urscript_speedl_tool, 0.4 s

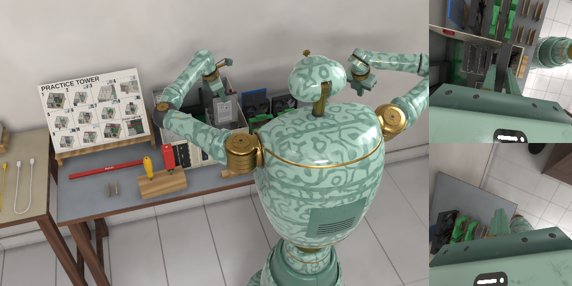R 517 1159 1416, 22 94 25, 75 1 -67, 0. L -30 1163 1431, 33 94 8, 23 0 -97, 20. Base. Camera 2238, -4 70 71, 100 6 0

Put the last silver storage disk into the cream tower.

speedl(in_tool([0.000, 0.000, 0.000, 0.00, 0.00, 0.00]), a=5) # right
rq_move(255) # right
speedl(in_tool([-0.025, -0.001, 0.061, 0.00, 0.00, 0.00]), a=5) # left
rq_move(255) # left
set_base([0.000, 0.000, 0.000])
